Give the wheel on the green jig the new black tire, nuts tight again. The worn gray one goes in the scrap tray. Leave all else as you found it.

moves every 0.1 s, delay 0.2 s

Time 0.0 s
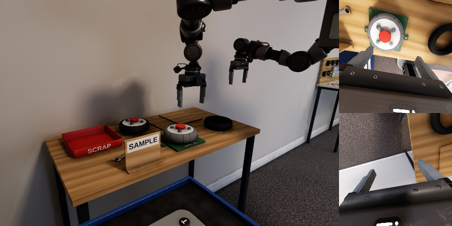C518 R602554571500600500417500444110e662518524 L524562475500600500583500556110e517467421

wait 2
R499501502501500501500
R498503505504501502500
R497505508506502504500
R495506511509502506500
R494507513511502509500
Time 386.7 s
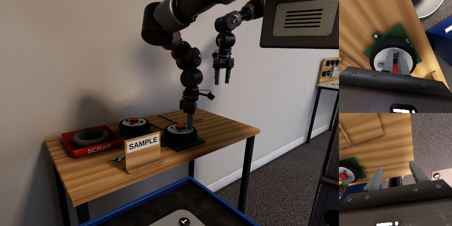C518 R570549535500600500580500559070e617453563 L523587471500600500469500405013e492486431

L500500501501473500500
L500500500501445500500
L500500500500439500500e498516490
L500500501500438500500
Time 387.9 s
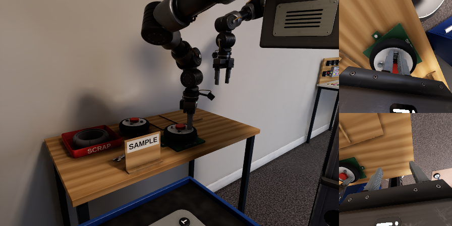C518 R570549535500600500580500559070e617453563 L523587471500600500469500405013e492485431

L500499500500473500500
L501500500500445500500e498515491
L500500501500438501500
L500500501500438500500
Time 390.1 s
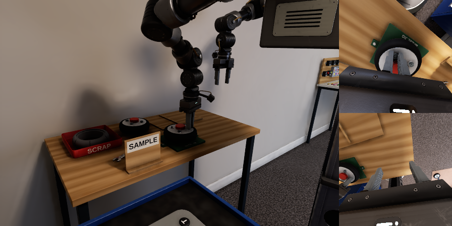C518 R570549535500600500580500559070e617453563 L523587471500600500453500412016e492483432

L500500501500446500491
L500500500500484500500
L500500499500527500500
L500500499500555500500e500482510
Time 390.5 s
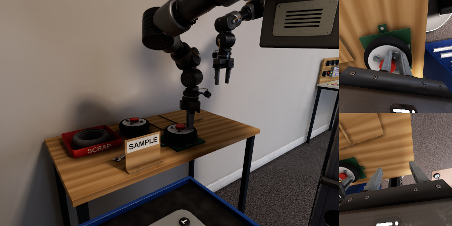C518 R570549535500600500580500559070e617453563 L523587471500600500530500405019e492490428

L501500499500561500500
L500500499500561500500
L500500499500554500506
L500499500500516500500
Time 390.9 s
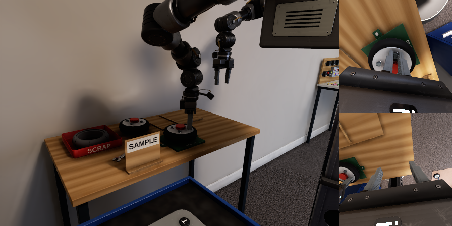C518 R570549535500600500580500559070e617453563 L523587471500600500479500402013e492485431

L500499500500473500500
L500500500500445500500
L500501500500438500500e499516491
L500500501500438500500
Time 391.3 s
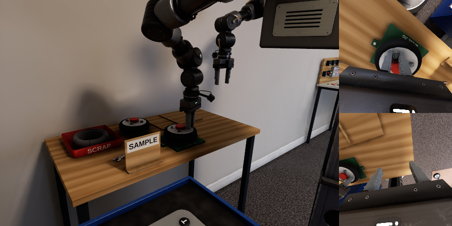C518 R570549535500600500580500559070e617453563 L523587471500600500453500412019e492483432

L500500501500446500491
L500500500500484500500
L500500500500527500500
L500499499500555501500
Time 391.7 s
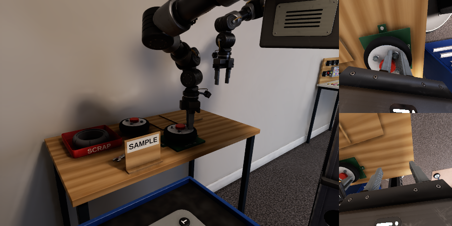C518 R570549535500600500580500559070e617453563 L523587471500600500530500405019e491490428

L500499499500561500500e501481511
L500499499500562500500
L499499499500554500506
L500499500501516500500
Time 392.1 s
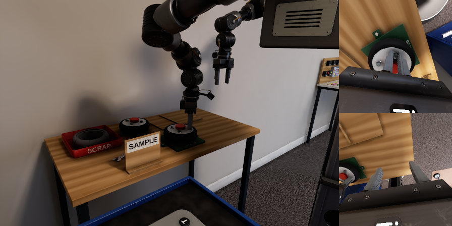C518 R570549535500600500580500559070e617453563 L523587471500600500479500402013e492486430

L500499501501473500500
L501501500500445500500e499515492
L500500500500439500500
L500500501500438500500
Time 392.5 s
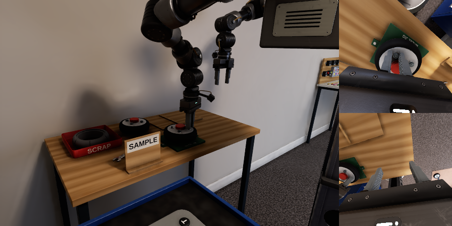C518 R570549535500600500580500559070e617453563 L523587471500600500446500416019e492484431

L500500501500446500491
L500501500500483500500
L500500499500526500500
L500499499500555500500e500482510
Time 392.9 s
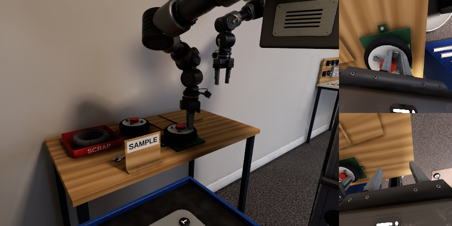C518 R570549535500600500580500559070e617453563 L523587471500600500530500405019e491490428

L500499499500562500500
L500499499500562500500
L500499499500553500506
L500499500500516500500
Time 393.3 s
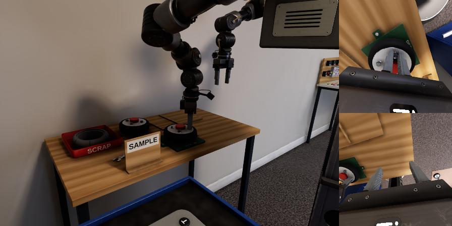C518 R570549535500600500580500559070e617453563 L523587471500600500478500402013e492486431

L500499501500473500500e499505497
L500499501500446500500
L500500500500438500500
L500500501500438500500
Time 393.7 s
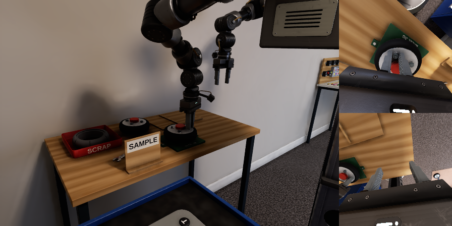C518 R570549535500600500580500559070e617453563 L523587471500600500453500412019e492483432

L499500501500446500491
L500500500500484500500
L501501499500527500500e500490505
L501500499500555501500
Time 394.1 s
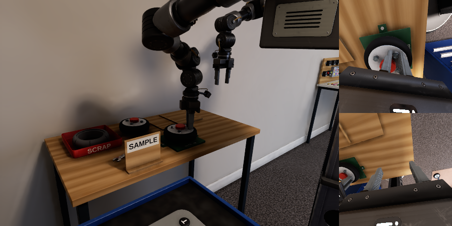C518 R570549535500600500580500559070e617453563 L523587471500600500530500405018e491490428

L500500499500561500500
L500500499500562500500
L499500499500558500500
L500500499500539500500
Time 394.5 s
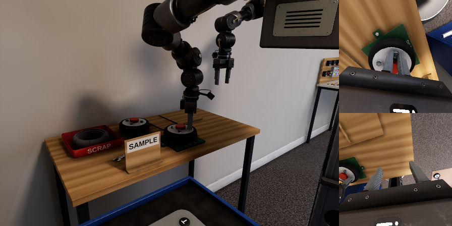C518 R570549535500600500580500559070e617453563 L523587471500600500479500402013e492485431

hold
hold
L500500500500500500500
hold
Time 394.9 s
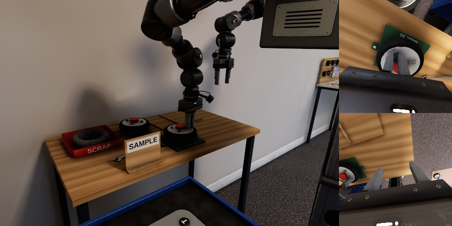C518 R570549535500600500580500559070e617453563 L523587471500600500431500427013e492481433

L500500500500488500506
L501500500500466500500e499508495
L501500501500447500500
L500500501500439500500
L500500501500438500500
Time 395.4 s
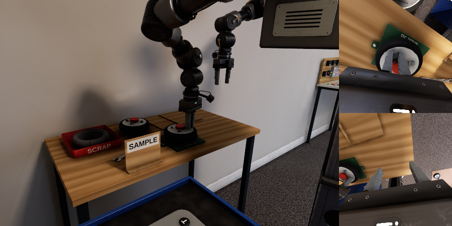C518 R570549535500600500580500559070e617453563 L523587471500600500444500417019e492483432

L500500501501438500500e499516491
L500500500500462500491
L500500500500506500500
L500500500500544500500
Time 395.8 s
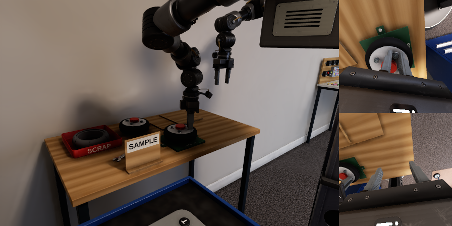C518 R570549535500600500580500559070e617453563 L523587471500600500522500403018e491489428

L500500499500560500500
L500500498500562500500
L500500498500562500500e502480511
L500500499500537500510
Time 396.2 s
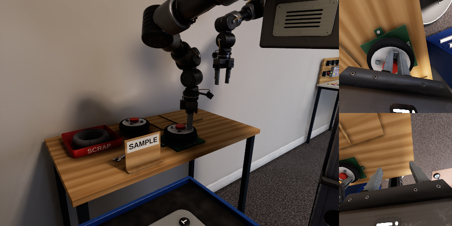C518 R570549535500600500580500559070e617453563 L523587471500600500490500401013e491487430

L500500500500493500506
L500500501500456500500
L500500501500440500500
L500500501500438500500
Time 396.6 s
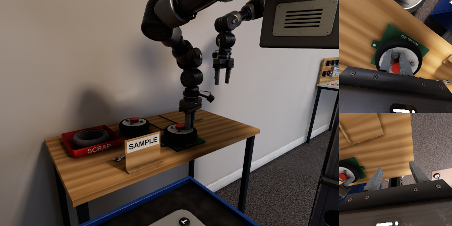C518 R570549535500600500580500559070e617453563 L523587471500600500445500416023e492482432

L500500501500439500500e500516492
L500500500500463500491
L500500500500506500500
L500500499500544501500
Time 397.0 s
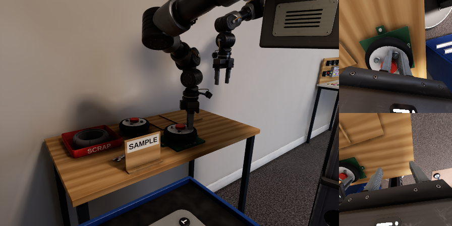C518 R570549535500600500580500559070e617453563 L523587471500600500522500403019e491490428

L500500499500560501500
L500500499500562500500
L499500499500562500500e501480510
L500500499500537500506
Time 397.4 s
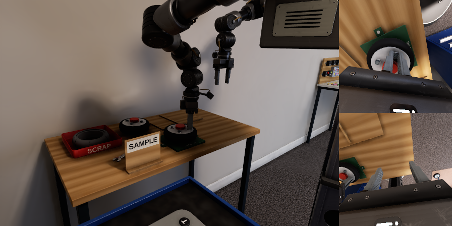C518 R570549535500600500580500559070e617453563 L523587471499600500490500401013e492487430

L500499500500494500500
L500499501500456500500
L500500501501441500500
L500500500500439500500
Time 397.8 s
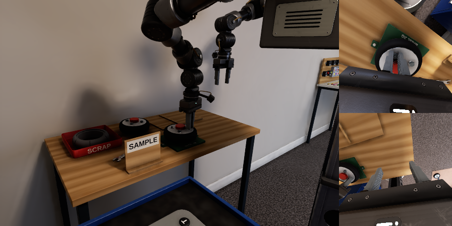C518 R570549535500600500580500559070e617453563 L523587471500600500446500416013e492483432

L500500501500438500500e500516491
L500500501500462500491
L501500500500507500500
L500500499500544500500
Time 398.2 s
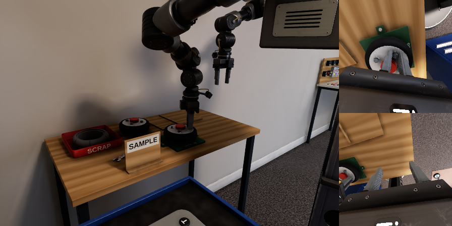C518 R570549535500600500580500559070e617453563 L523587471500600500523500403018e491490428

L500500499500559500500
L500500499500562500500e501480511
L500500499500562500500
L500500499500546500510
